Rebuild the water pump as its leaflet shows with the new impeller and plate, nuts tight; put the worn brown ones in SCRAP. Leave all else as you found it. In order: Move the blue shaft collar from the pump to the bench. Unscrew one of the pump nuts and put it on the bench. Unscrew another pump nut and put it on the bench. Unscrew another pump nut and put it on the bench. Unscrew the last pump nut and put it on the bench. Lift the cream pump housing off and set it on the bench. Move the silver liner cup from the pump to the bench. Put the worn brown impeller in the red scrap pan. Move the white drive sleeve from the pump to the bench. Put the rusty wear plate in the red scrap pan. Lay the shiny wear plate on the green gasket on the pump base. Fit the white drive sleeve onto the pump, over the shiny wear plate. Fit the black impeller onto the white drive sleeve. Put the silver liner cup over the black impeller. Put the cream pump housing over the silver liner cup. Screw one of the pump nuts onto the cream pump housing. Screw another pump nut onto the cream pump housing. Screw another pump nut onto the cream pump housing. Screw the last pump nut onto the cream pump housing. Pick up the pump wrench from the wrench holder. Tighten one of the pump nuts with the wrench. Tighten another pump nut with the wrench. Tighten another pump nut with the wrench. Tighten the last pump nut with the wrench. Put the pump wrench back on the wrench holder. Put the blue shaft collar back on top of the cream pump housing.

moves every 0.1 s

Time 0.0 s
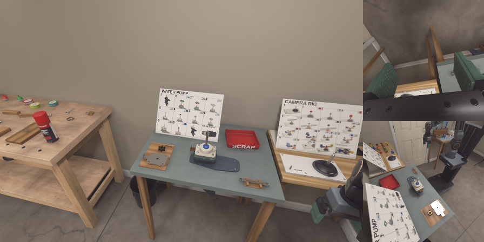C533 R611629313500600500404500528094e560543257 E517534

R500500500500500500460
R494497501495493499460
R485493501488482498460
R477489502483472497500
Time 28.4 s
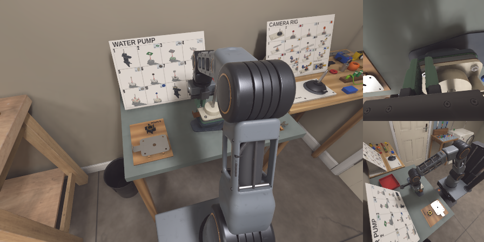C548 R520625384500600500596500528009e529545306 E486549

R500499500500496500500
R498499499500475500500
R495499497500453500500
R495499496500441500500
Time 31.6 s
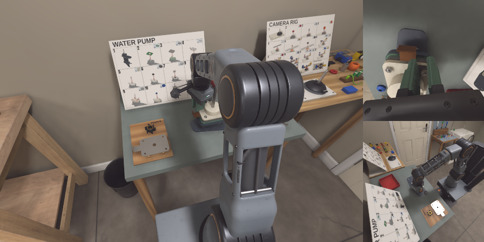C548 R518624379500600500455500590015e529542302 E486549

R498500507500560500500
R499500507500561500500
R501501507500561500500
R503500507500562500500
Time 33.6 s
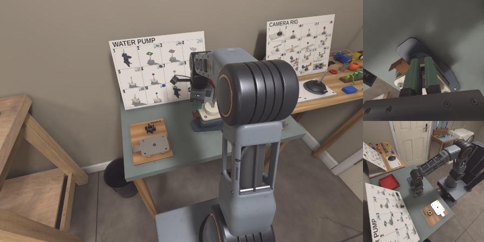C548 R517624380500600500506500600009e529543303 E486549

R501500493500439500500
R502500493500442500500
R503500495500449500500
R503500497500464500510
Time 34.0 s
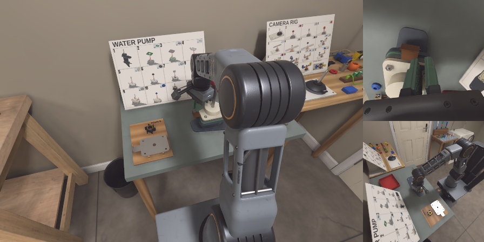C548 R518624378500600500434499575009e529542301 E486549

R502500499500483499506
hold
R500500500
hold
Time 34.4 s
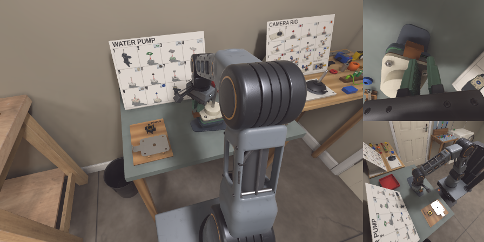C548 R518624378500600500428500569015e529542301 E486549

hold
R499500501499513500500
R498500504499537501500
R497500506500555500500
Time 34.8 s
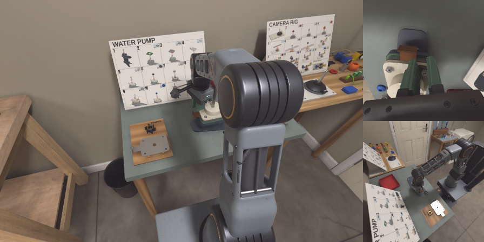C548 R518624379500600500455500590015e529542302 E486549

R498500507500561500500
R499499508500561500500
R501500508500561500500
R503500507500561500500
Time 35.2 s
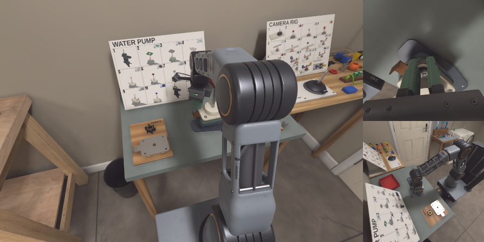C548 R518624382500600500541500591015e529544304 E486549

R504500506500562500500
R505500505500558500500
R505500503500550500500
R504500502500536500485
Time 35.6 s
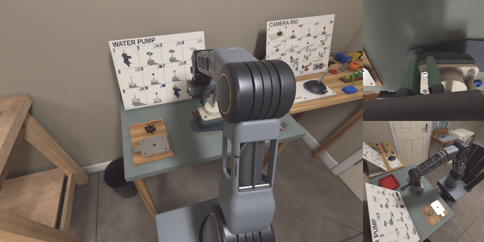C548 R520624384500600500593501536015e529544306 E486549

R502500501500518500500
hold
hold
hold
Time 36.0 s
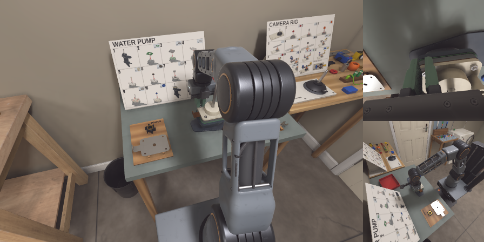C548 R520624384500600500596500527009e530545306 E486549

hold
R499500499500486500500
R496500497500463500500
R495500496500445500500
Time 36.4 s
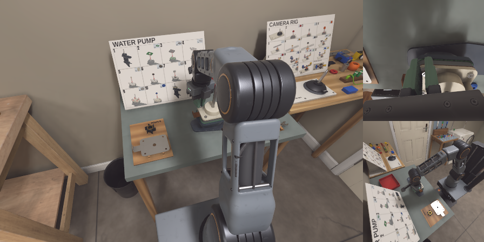C548 R519624383500600500581500558009e529544306 E486549

R495500494500439500500
R497500493500439500500
R498500493500439500500
R500500492500439500500
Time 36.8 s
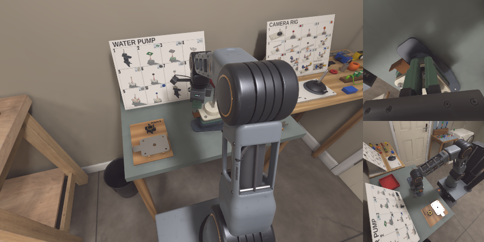C548 R517624381500600500506500600009e529543304 E486549

R502500493500439500500
R503500493500442500500
R504500495500449500500
R503500497500464500510
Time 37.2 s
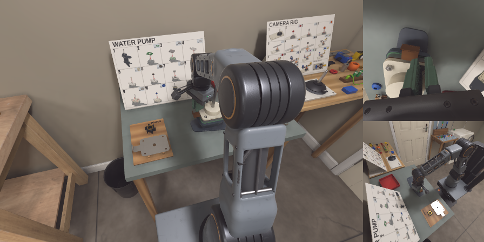C548 R518624378500600500434500575009e529542301 E486549

R502500499500483499506
hold
R500500501500500500500
R500500501500514500500
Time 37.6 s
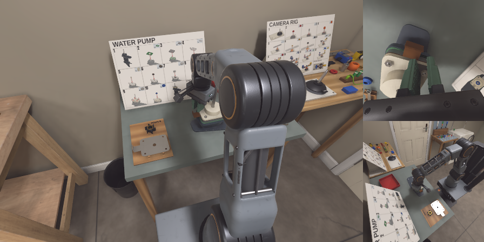C548 R518624378500600500429500570015e529542301 E486549

R498500503500538500500
R497500506500555500500
R498500507500560500500
R499500508500561500500
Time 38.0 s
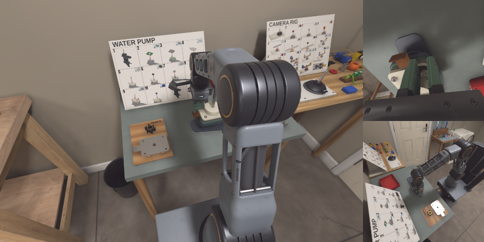C548 R517624380500600500498500600015e529543303 E486549

R500500507500562500500
R503500507500562500500
R505499506500562500500
R505500505500557500500
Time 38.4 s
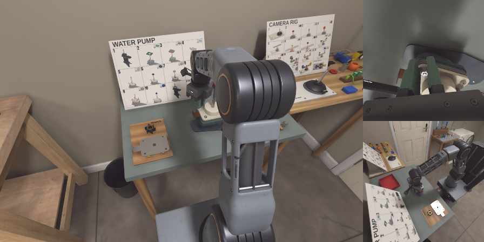C548 R519624383500600500576500565015e529544305 E486549

R505500504500550500500
R504500502500536500485
R502500501501518500500
R500500500
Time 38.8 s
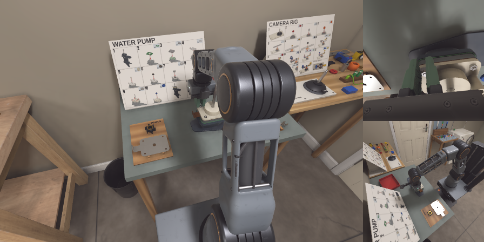C548 R520624384500600500596500527009e529545306 E486549

R500500500500500500500
R500500500
hold
R499500499500486500500
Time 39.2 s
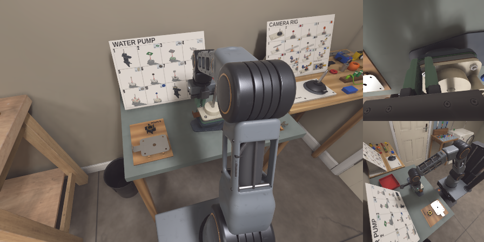C548 R520624384500600500596500529009e529545306 E486549

R496500498500463500500
R495500496500446500500
R495500494500440500500
R496500493500438500500
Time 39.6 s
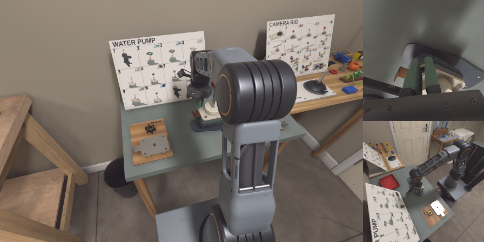C548 R518624382500600500548500587009e529544305 E486549

R498500493500438500500
R500500492500439500500
R501500493500439500500
R503500494500443500500
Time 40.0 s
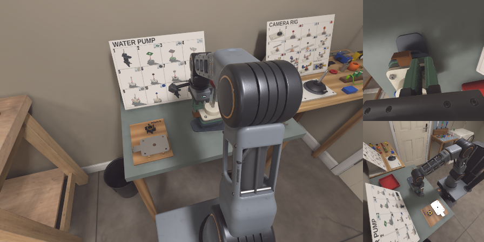C548 R517624379500600500463500593009e529543302 E486549

R504500495500450499500
R503500497500464499500
R502500499500482500500
hold
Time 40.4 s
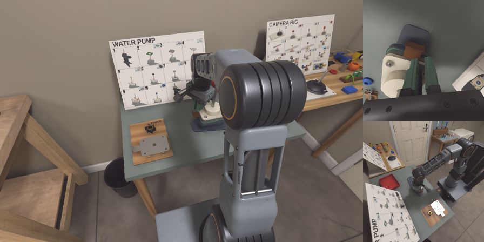C548 R518624378500600500428500569009e529542301 E486549

hold
hold
R500500501500501500510
R500500501500500500506
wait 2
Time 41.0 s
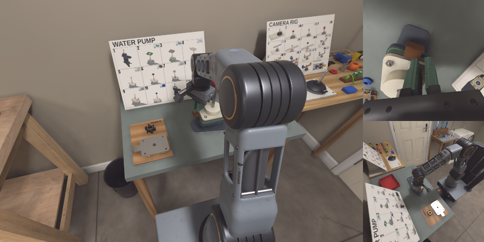C548 R518624378500600500428500569012e529542301 E486549

hold
hold
R500500501500514500500
R498500503500537500500
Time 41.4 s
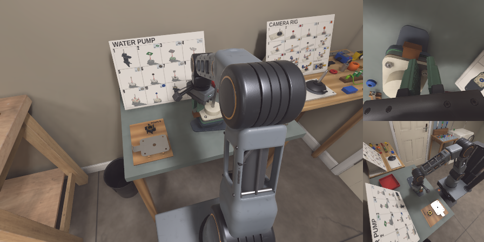C548 R518624378500600500438500578015e529542301 E486549

R497500506500555500500
R497500507500561500500
R499500508500561500500
R501500507500561500500
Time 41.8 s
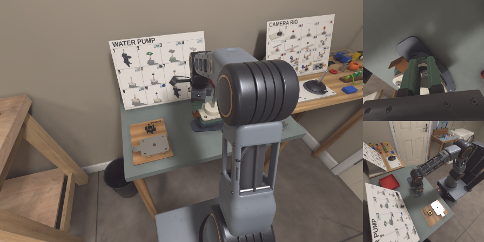C548 R517624381500600500520500598015e529543303 E486549

R503500507500562500500
R504499506500562500500
R505500505500557500500
R505500504500550500500
